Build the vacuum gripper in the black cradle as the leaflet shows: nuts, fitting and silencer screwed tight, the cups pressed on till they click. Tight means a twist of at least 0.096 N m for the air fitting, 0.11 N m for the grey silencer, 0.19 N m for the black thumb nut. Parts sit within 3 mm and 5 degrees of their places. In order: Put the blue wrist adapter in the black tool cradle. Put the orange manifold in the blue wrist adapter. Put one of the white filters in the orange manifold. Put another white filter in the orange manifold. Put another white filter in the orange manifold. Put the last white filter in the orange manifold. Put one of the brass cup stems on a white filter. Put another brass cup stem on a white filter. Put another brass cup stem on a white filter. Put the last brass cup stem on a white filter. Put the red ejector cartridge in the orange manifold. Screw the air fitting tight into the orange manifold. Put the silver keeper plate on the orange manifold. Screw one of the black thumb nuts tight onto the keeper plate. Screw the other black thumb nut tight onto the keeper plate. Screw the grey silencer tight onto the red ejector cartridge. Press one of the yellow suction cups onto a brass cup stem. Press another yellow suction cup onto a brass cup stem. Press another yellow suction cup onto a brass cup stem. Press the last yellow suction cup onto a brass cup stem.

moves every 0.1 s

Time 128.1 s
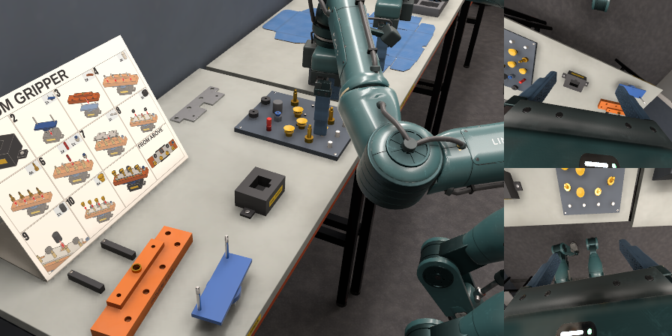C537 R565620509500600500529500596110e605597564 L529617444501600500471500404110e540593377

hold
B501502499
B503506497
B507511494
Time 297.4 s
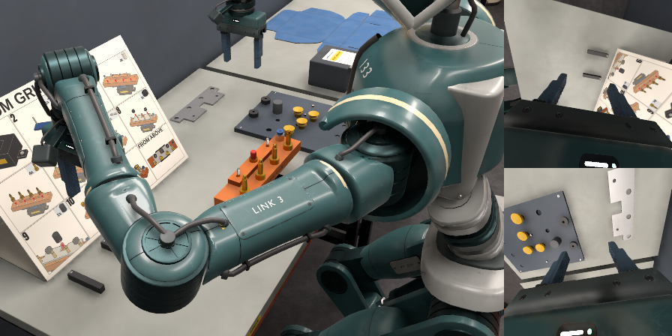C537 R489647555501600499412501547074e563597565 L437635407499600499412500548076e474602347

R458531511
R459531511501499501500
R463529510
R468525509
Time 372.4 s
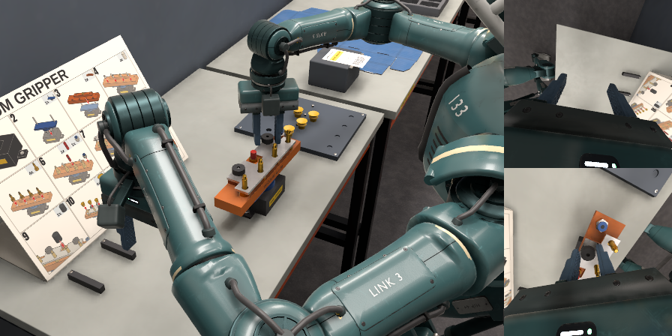C537 R505651477500600500597500523031e564605521 L464635379499600499412500548076e502602318

R500500500500439500500
R500500500500439500500
R500500500499439500500
R500500500500439500500
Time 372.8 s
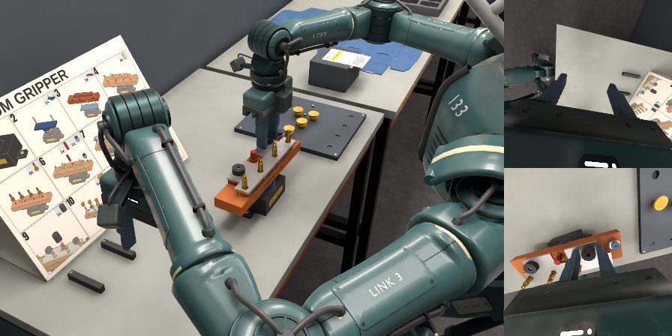C537 R505651477500600500545500590031e564605522 L464635379499600499412500548076e502602318

R500500500500438500500
R500499500500438500500
R500499500500452500489
R500500500500476500500
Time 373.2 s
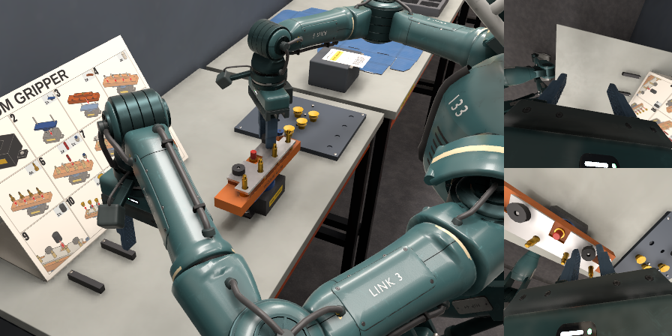C537 R505651477500600500465500594027e564605522 L464635379499600499412500548076e502602318

R500500500500493500500
hold
R500501500500513500500
R500501500500537500494
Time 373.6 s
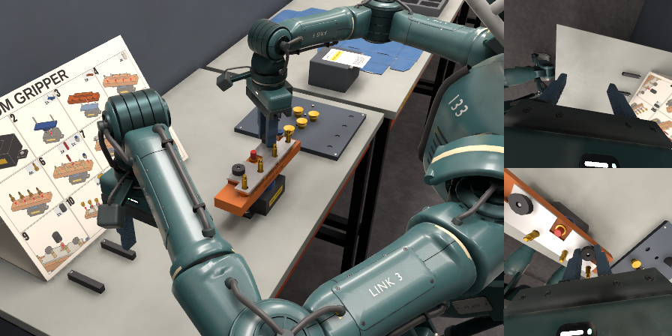C537 R505651477500600500465500594024e564605522 L464635379499600499412500548076e502602318

R500501499500555500500
R500501499500561500500
R500501499500561500500
R500501499500561500500
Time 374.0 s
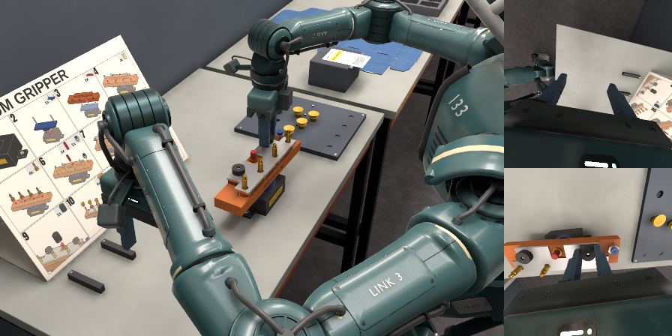C537 R505651477500600500545500589024e564605522 L464635379499600499412500548076e502602318

R500501499500561500500
R500501499500562500500
R500501499500562500500e501498501
R500501499500561500500
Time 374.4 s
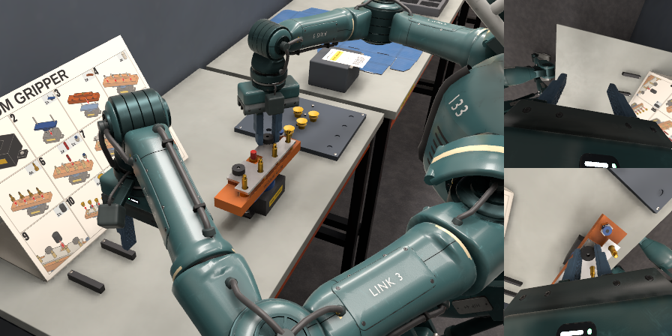C537 R505651477500600500598500521024e564605522 L464635379499600499412500548076e502602318

R500501499500561500500
R500501499500561500500
R500501499500561500500
R500501499500562500500
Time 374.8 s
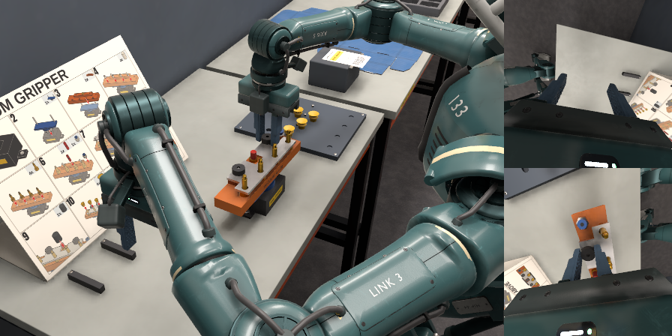C537 R505651477500600500578500438024e564605522 L464635379499600499412500548076e502602318

R500501499500562500500
R500501499500561500500
R499501499500561500500
R499501499500562500500
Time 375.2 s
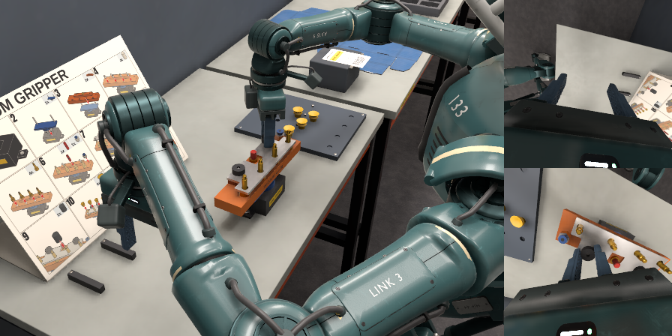C537 R505651477500600500501500400024e564606522 L464635379499600499412500548076e501602318

R499501499500562500500
R500501499500561500500
R500501499500561500500
R500501500500561500500
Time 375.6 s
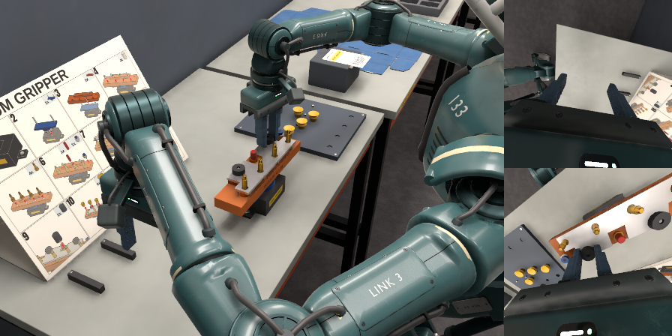C537 R505651477500600500423500436024e564606522 L464635379499600499412500548076e501602318

R500501500500561500500
R500501500500562500500e500499500
R500501500500562499500
R500501500500562499500
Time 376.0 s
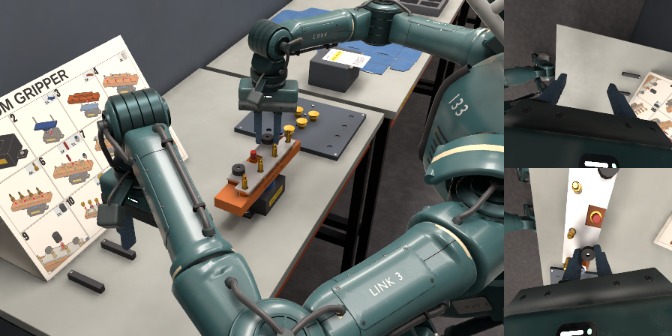C537 R505651477500600500402500519024e564606522 L464635379499600499412500548076e502602318

R500501500500548500500
R500501500500524500500
R500501500500507500500
hold
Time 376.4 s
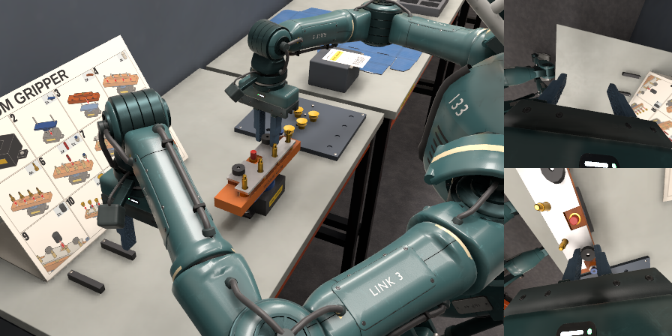C537 R505651477500600500419500559024e564606522 L464635379499600499412500548076e502602318

hold
R500501500500500500514
R500501500500500500507
hold
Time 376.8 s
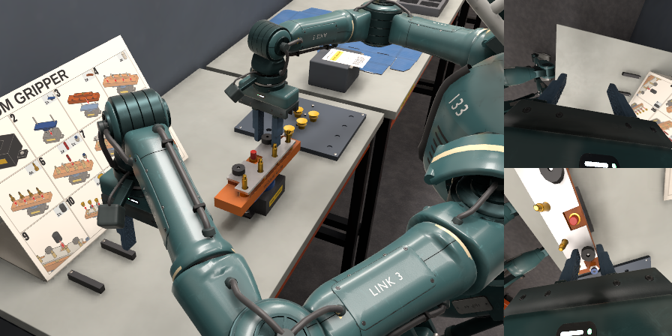C537 R505651477500600500420500560031e564607522 L464635379499600499412500548076e502602318

R500500500500499500500
R500500500500486500500
R500499500500463500500
R500499500500446500500
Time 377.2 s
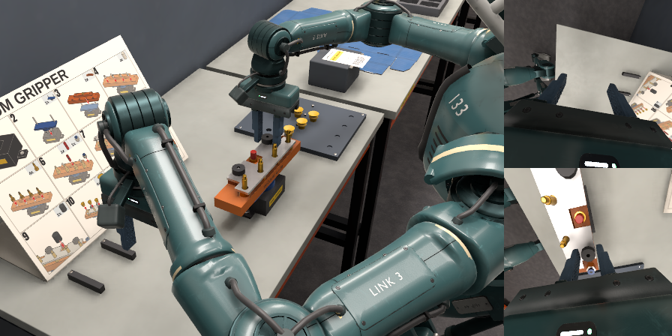C537 R505651477500600500408500539031e564606522 L464635379499600499412500548076e502602318

R500500500500440500500
R500500500500439500500
R500500500500438500500
R500500500500438500500
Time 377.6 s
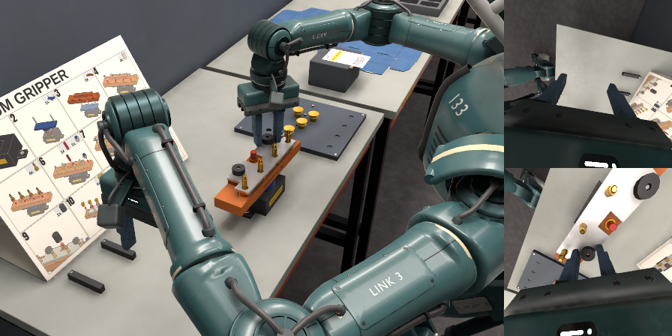C537 R505651477500600500411500454031e564606521 L464635379499600499412500548076e502602318

R500500500500439500500
R500499500500439500500
R500499500499438500500
R500500500499438500500
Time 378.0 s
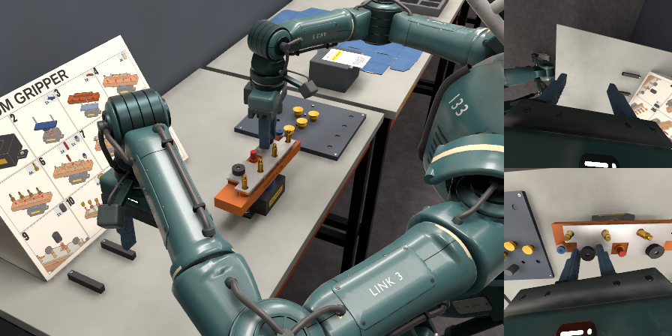C537 R505651477500600500480500402031e564606521 L464635379499600499412500548076e502602318

R500500500500439500500
R500500500500439500500
R500500500500439500500
R500500500499439500500
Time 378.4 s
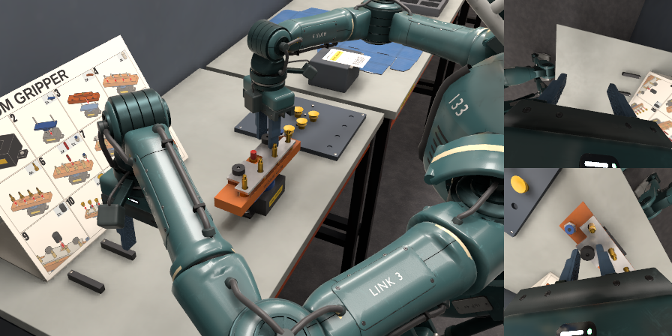C537 R505651477500600500563500422031e564605521 L464635379499600499412500548076e502602318

R500500500500439500500
R500500500500439500500
R500500500500438500500
R500500500499438500500
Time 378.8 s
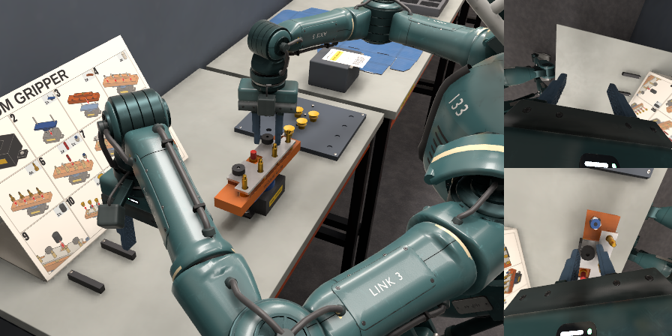C537 R505651477500600500600500500031e564605521 L464635379499600499412500548076e502602318

R500500500499439500500
R500500500500439500500
R500500500500439500500
R500500500500438500500
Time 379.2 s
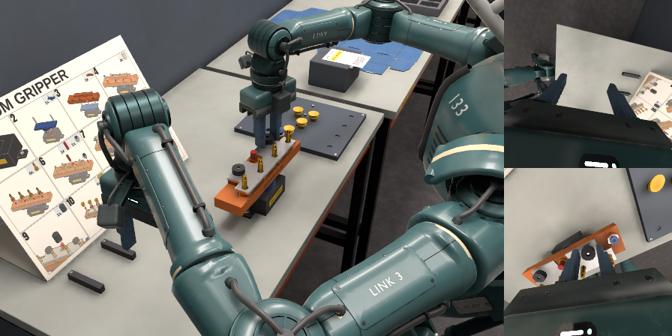C537 R505651477500600500564500577031e564605522 L464635379499600499412500548076e502602318

R500500500500439500500
R500500500500439500500
R500500500500439500500
R500500500500452500489
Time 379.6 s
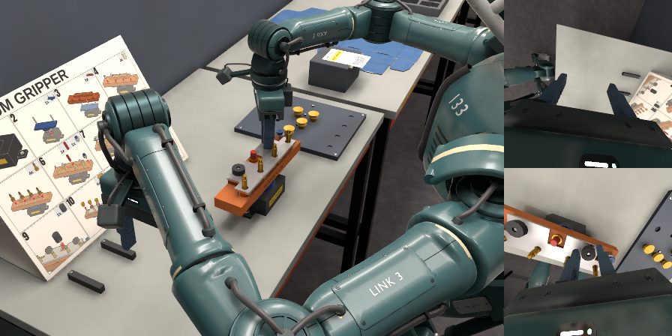C537 R505651477500600500481500598031e564605522 L464635379499600499412500548076e502602318

R500500500500475500500
hold
hold
R500500499500513500500
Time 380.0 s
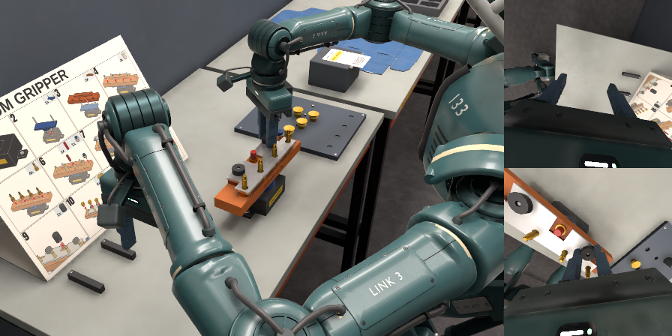C537 R505651477500600500460500591024e564605522 L464635379499600499412500548076e502602318

R500500499500537500494
R500500499500555500500
R500500499500561500500
R500500499500561500500
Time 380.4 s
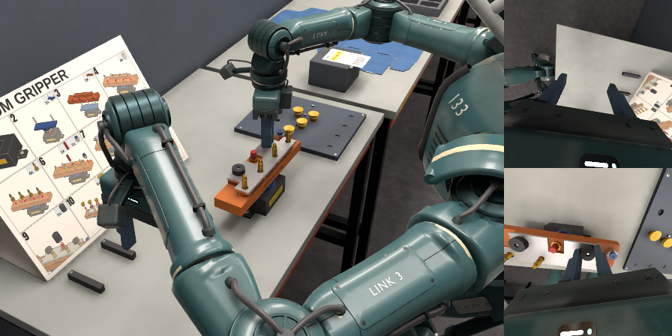C537 R505651477500600500525500597024e564605522 L464635379499600499412500548076e502602318

R500500499500562500500
R500500499500562500500
R500500499500562500500
R500500499500562500500
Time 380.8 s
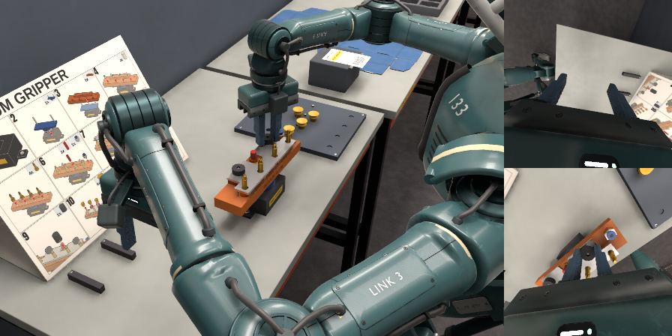C537 R505651477500600500591500542024e564605522 L464635379499600499412500548076e502602318

R500500499500562500500e500497500 Le500500501
R500500499500562500500
R500500499500562500500
R500500499500561500500
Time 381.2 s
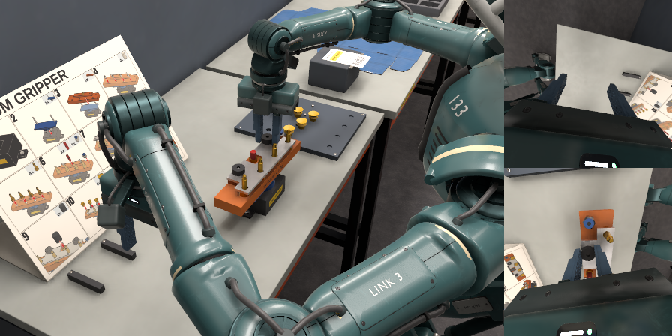C537 R505651477500600500590500457024e564605522 L464635379499600499412500548076e502602318

R500500499500561500500
R500500499500562500500
R500500499500562500500
R500500499500562500500
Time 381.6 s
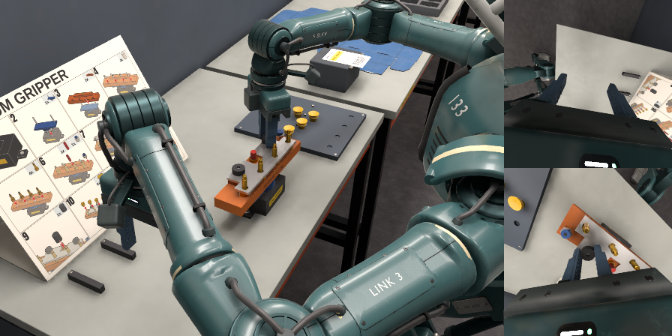C537 R505651477500600500524500403024e564605522 L464635379499600499412500548076e502602318

R500500499500562500500
R500500499500562500500
R500500499500562499500
R500500499500562499500
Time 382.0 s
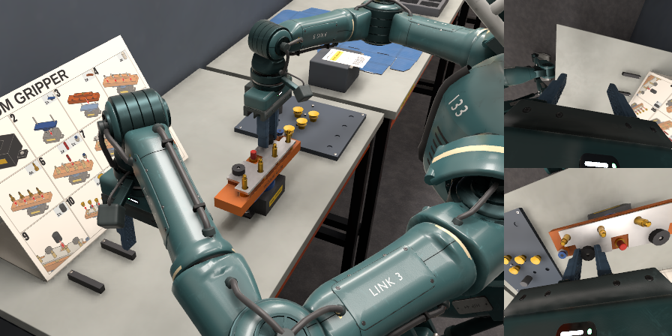C537 R505651477500600500440500420024e564606522 L464635379499600499412500548076e502602318

R500500499500562500500
R500500499500562500500
R500500499500562500500
R500500499500561500500
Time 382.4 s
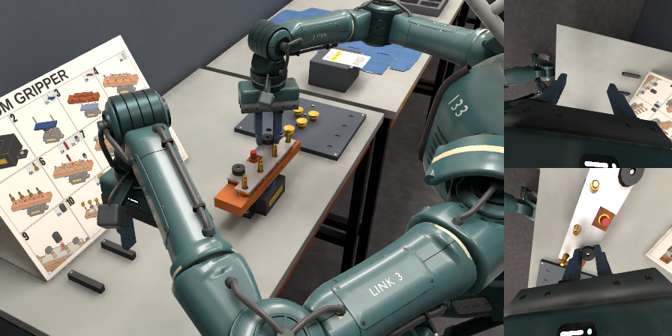C537 R505651477500600500400500496024e564606522 L464635379499600499412500548076e502602318

R500500499500561500500
R500500499500548500500e500498500
R500500499500525500500
hold
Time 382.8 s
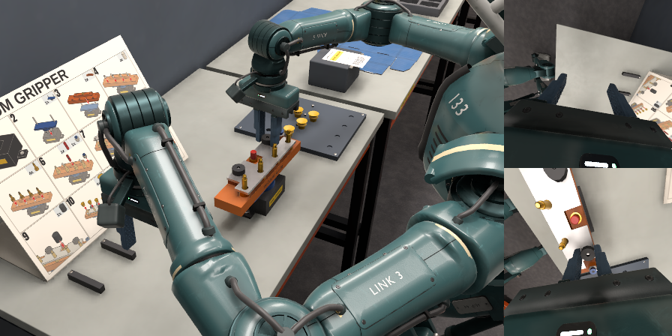C537 R505651477500600500418500558024e564606522 L464635379499600499412500548076e502602318

hold
hold
R500500499500500500515
R500500499500500500507
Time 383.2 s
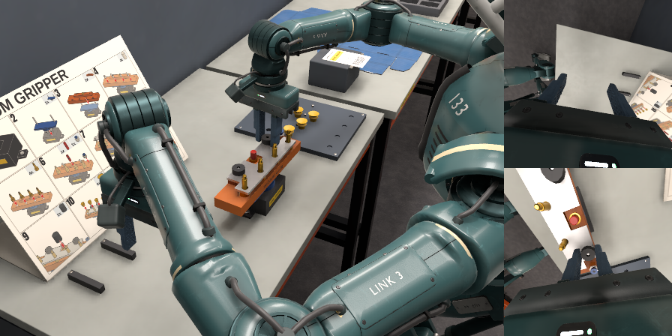C537 R505651477500600500419500559030e564606522 L464635379499600499412500548076e502602318

hold
hold
R500500501500486500500
R500500501500463500500
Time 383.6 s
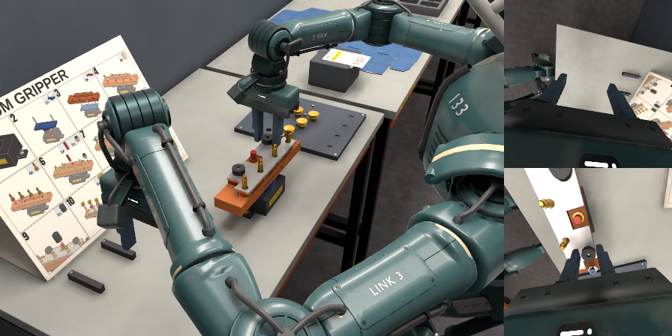C537 R505651477500600500412500547031e564606522 L464635379499600499412500548076e502602318

R500500500500446500500
R500500500500440500500
R500500500500439500500
R500500500500438500500
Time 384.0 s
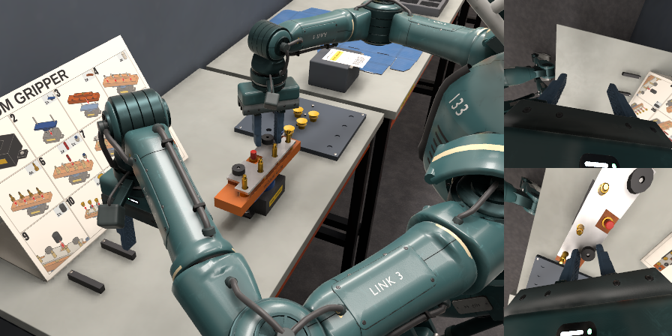C537 R505651477500600500407500463031e564606522 L464635379499600499412500548076e502602318

R500500500500438500500
R500499500500439500500
R500499500500439500500
R500500500500439500500
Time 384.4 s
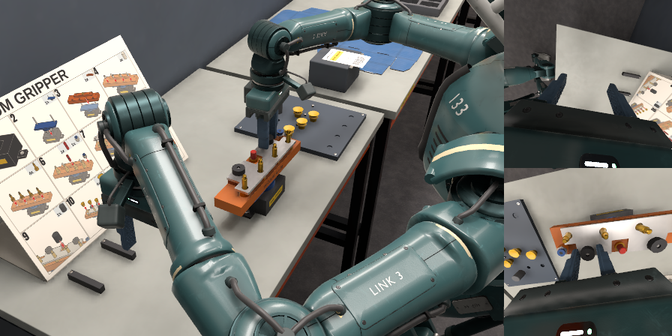C537 R505651477500600500470500405031e564605522 L464635379499600499412500548076e502602318

R500500500500439500500
R500500500500438500500
R500500500499438500500
R500500500499439500500
